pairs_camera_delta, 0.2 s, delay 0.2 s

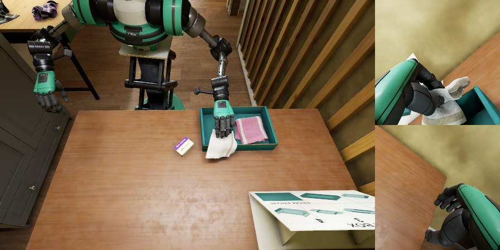R -512 -83 777, 12 71 69, 10 69 -72, 53, tips 15 13 124, 21 81 125, 4 82 125, -13 81 121, -28 83 110. L 128 38 765, 6 95 30, 8 -30 95, 4, tips 11 -32 124, 22 -50 126, 4 -51 128, -13 -50 123, -28 -49 110. Base. Camera 774, 0 -55 -84

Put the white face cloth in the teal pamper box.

R: position x=+0 y=+0 z=+0 grip=+1 thumb thumb_x=+0 thumb_y=+0 thumb_z=+0 index index_x=+0 index_y=-1 index_z=+0 middle middle_x=+0 middle_y=+0 middle_z=+0 ring ring_x=+0 ring_y=-1 ring_z=+0 | L: position x=+0 y=-19 z=+33 rotation rx=+5.9 ry=+0.1 rz=+1.5 grip=-4 thumb thumb_x=+11 thumb_y=-43 thumb_z=-23 index index_x=-4 index_y=+26 index_z=-14 middle middle_x=+1 middle_y=+17 middle_z=-10 ring ring_x=+0 ring_y=+2 ring_z=-1 | base forward=+0 left=+0 turn_left=+0.0
